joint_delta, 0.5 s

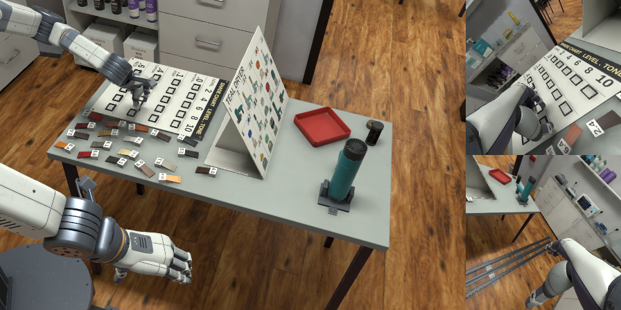R joints -4 141 -35 125 -28 1 158, 418 -450 1087, 0 0 -100, 100 0 0, 96, tips 15 -12 123, 21 106 124, 4 106 125, -13 107 122, -28 104 102. L joints 36 45 -59 113 18 -105 107, 485 275 877, 0 0 -100, -56 -83 0, 20, tips 15 -23 124, 15 -71 126, 6 -43 74, -10 -40 66, -21 -39 60. Torso joints 770. Base. Camera 388 -856 1827, 25 64 -72, 96 -27 9

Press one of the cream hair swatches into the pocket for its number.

R499500501500500500500500 L524375410506461401578500t500501500i500500500m500500500r500500500l500499500
